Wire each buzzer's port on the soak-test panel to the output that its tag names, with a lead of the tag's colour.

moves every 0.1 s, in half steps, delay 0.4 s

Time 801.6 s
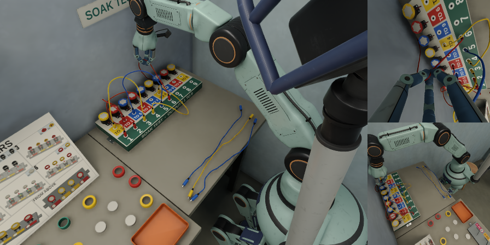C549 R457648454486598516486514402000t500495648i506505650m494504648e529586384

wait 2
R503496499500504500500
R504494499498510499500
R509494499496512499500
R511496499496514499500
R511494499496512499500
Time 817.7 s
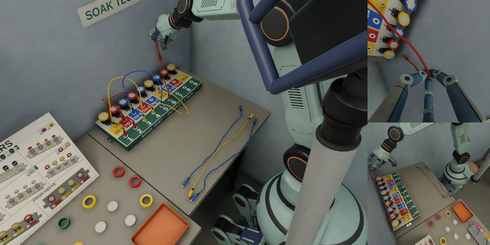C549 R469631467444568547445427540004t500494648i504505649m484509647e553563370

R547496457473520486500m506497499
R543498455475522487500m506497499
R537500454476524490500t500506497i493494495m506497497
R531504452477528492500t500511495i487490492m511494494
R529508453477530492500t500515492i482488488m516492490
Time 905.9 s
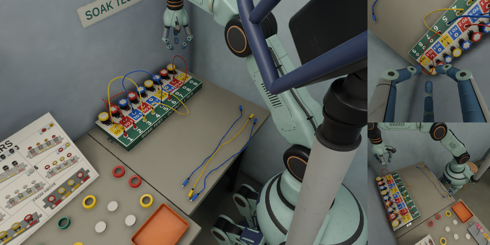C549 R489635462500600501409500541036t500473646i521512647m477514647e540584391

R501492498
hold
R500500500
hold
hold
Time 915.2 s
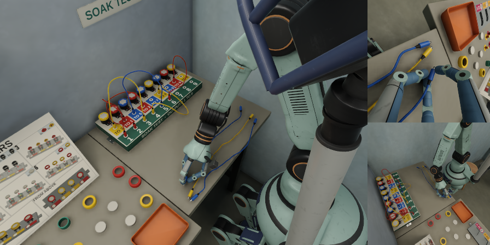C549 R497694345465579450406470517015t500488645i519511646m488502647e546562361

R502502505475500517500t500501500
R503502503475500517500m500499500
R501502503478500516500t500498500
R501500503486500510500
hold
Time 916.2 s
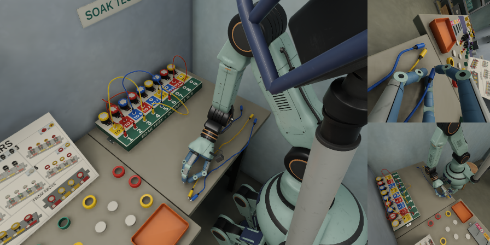C549 R497693346452554431413458528015t500488646i521512647m490506647e539573376

hold
hold
Ri490495498
Ri489495497m501501500
Ri488495496m502501499
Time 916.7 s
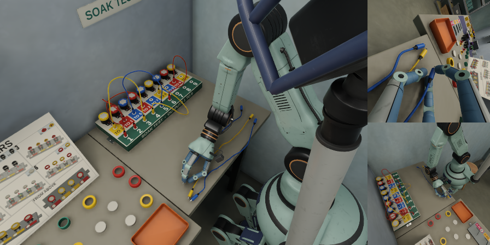C549 R497693346452554431413458528014t500488646i518510647m490506647e539573376

Ri487495495m505502499
Ri489497495m508501498
Ri492499495m511501496
hold
hold
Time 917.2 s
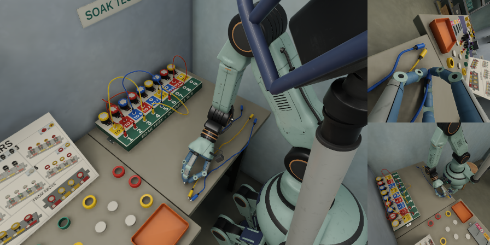C549 R497693346452554431413458528009t500488646i510505647m487506648e539573376

hold
hold
hold
Rt500502500i501502501m500497499
R500498500t500504500
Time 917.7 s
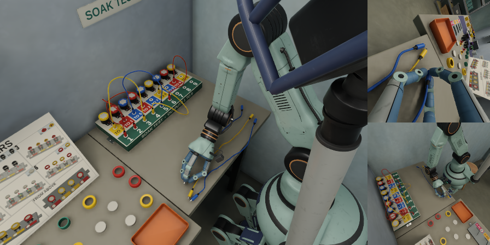C549 R497693346452554431413458528008t500488646i510504646m489509647e539573376

R500494500t500504500
R500488500t500503499i494498498m506496497
R500482500t500509494i484491490m517490490
R501478498t500517489i476486483m526486482
R501474498t500519488i475486481m528485480
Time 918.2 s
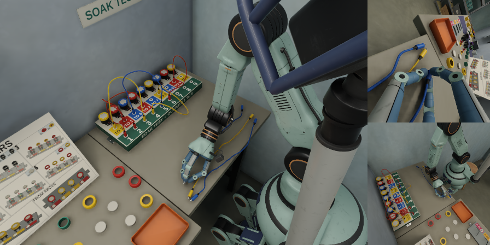C549 R497693346452554431413458528009t500490647i511505647m487508647e539573376

R500472500t500516490i479489484m524487483
R500474500t500512493i483492489m520490488
R500480500
R500488500
R500494500
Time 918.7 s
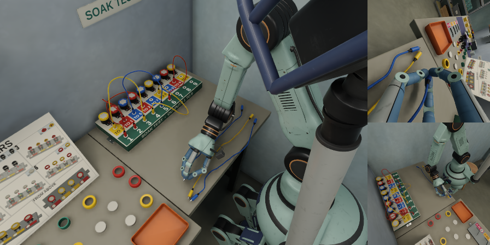C549 R497687346452554431413458528004t500492645i509503645m489507646e543569373

hold
hold
hold
R498492512504502495500
R495484526510506491500
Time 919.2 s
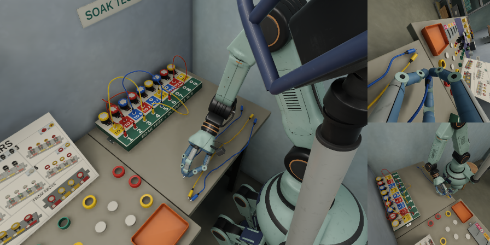C549 R497683346452554431413458528005t500491645i509503645m489507646e546566369

R491474545513510486500
R486462565515514482500
R483454581515514480500
R481450591517514481500
R481448593517512481500t500513492i481493488m522490486
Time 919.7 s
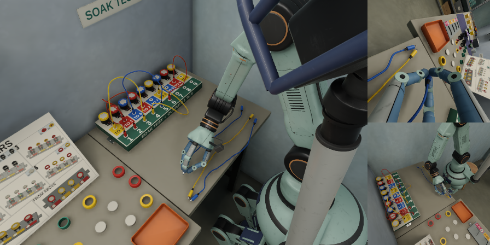C549 R497681350453560435412461528005t500491645i509503645m489507646e549564367

R481448593517512481500t500515491i479491486m524489484
R478448594517514481500t500517489i477490483m526487481
R479450592515514480500t500517489i475489482m527486480
R481450591515514480500
R481452593517514481500
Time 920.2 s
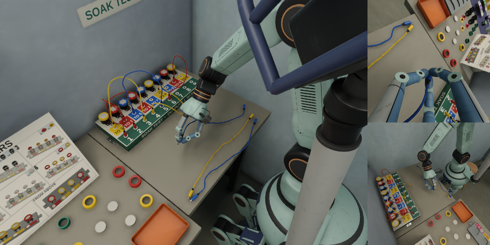C549 R492668373459577451410473534005t500492645i509503645m489507646e558557359

R478454596517514481500
R477456598517514481500
R479462598517514482500
R479468598517514482500
R478476600517512481500
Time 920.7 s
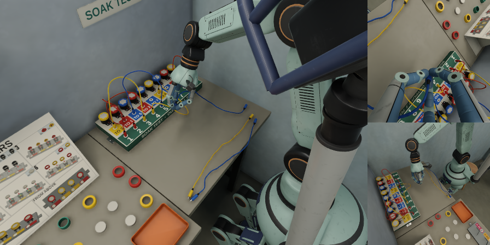C549 R487655400469590468411484542004t500492645i509503645m489507646e558558360

R476482602517512481500
R476492602517514481500
R478502602517514481500
R476522600517512481500
R475544591517512482500
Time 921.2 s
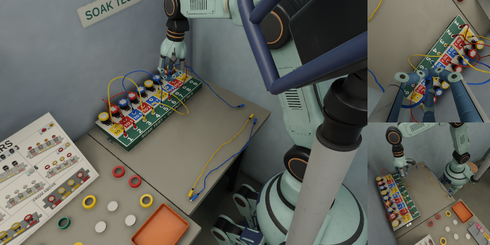C549 R482646428484598486414494551004t500492645i509503645m489507646e549565371

R479572567517512482500
R483592543514510484500
R488596521510506491500
R493586508
R495564502
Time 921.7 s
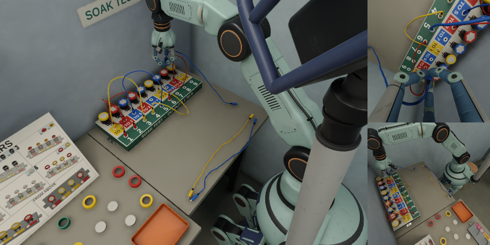C549 R476652455501600501421500561004t500492645i509503645m489507646e535584387

R497538501
R498518499t499514492i477492485m525488483
Rt499511494i481494489m521491487
hold
hold
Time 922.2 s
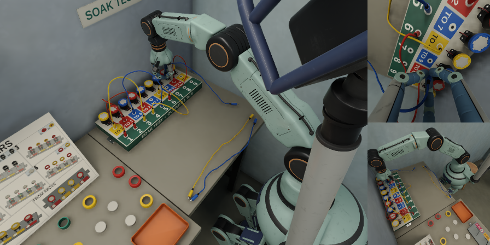C549 R474673459508599506423502564004t500492645i509503645m489507646e528595392

Ri481494488
hold
hold
hold
hold
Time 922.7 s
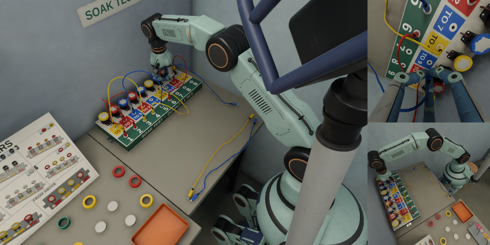C549 R474675459508599507423502564005t500492645i509504646m489508646e528596392

hold
hold
hold
hold
hold
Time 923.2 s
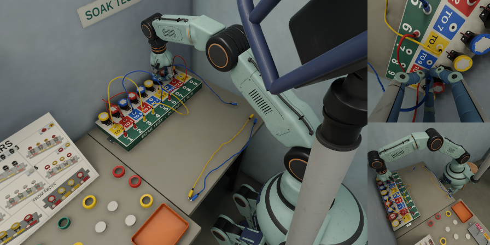C549 R474675459508599507423502564005t500492645i509504646m490508646e528596392

R502506501503500499500
R503514499503500497500
R501522498504500495500
R501530498506500496500
R503528499503500497500
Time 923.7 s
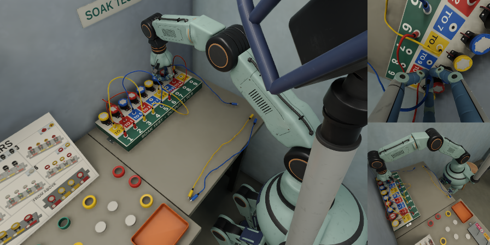C549 R474675459508599507423502564005t500492645i509504646m490508646e528596392

R503524499503500497500
R500520500t499510494i480494488
R498518499
R500516500
R500516500
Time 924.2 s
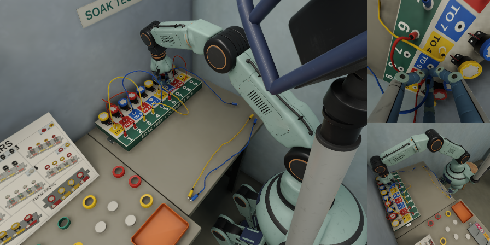C549 R475681459511599510423502564005t500492645i509504646m490508646e527597392

R500520500t499512493i477493485m523489484
R500522500t499514492i475492483m526488482
R500522500t499516491i474491481m528486480
R502522501t499516491i474491482
R502518501t499516491m527487481
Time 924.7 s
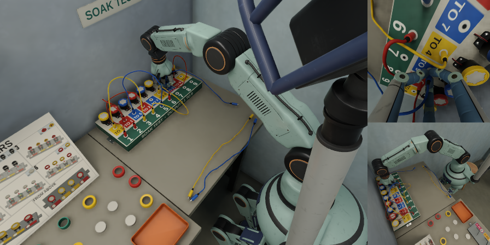C549 R475685459512599512423502564005t500492645i509504645m489508646e526598392

Rt499515491
hold
hold
R502506501
R502498501501500498500
R502498501
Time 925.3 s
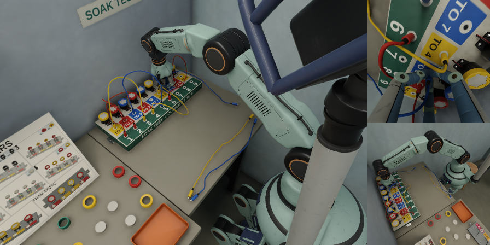C549 R475686459511599512423501564004t500492645i508504645m489508646e526598392

R502498501
Rt499513493i476492484m525488484
Rt499515491i474491481m527487481
Rt500499498i491498494m511495493
Rt500493499i506503500m494503500
Rt500493499
Rt500492498i505504499m494503499
Rt500490501i505504499m494503499
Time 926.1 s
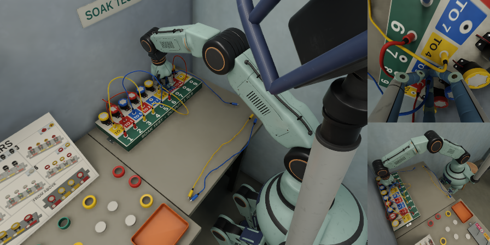C549 R475686459512599512423502564004t500492645i509504645m489508646e526598392

Rt500492502i506505500m492504500
Rt500494503i509506502m493503501
Rt500497502i506504502
Rm498500501
Ri504502502
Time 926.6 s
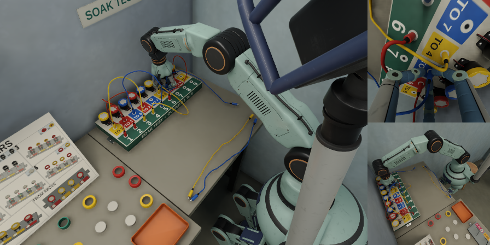C549 R475686459512599512423502564020t500482643i515508644m484511645e526598392

Ri505503503
Ri506504503
Ri506505503
R500500500i508505503
R500494500497500503500i508506502
R500486500493500508500i508505502
